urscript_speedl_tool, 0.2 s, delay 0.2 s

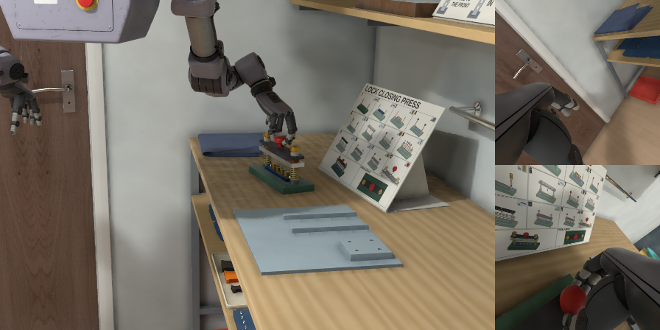R 99 462 1936, -1 100 -1, 73 0 -68, 34, tips 15 25 124, 23 75 125, 5 73 125, -12 43 56, -28 40 51. L -606 415 1860, 0 100 0, -21 0 -98, 96, tips 15 12 123, 26 -105 124, 5 -106 125, -16 -106 122, -40 -102 103. Base. Camera 589, 0 27 96, 100 -1 0

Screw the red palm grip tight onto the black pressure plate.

speedl(in_tool([0.006, 0.003, -0.003, 0.00, 0.00, -0.31]), a=5) # right
rq_move(159) # right
set_thumb([-0.003, -0.023, 0.003]) # right
set_index([0.000, 0.010, 0.000]) # right
set_middle([0.000, 0.010, 0.000]) # right
set_ring([0.000, 0.000, 0.000]) # right
set_little([0.000, 0.000, 0.000]) # right
speedl(in_tool([0.000, 0.000, 0.000, 0.00, 0.00, 0.00]), a=5) # left
rq_move(0) # left
set_thumb([0.000, 0.000, 0.000]) # left
set_index([0.000, 0.000, 0.000]) # left
set_middle([0.000, 0.000, 0.000]) # left
set_ring([0.000, 0.000, 0.000]) # left
set_little([0.000, 0.000, 0.000]) # left
set_base([0.000, 0.000, 0.00])
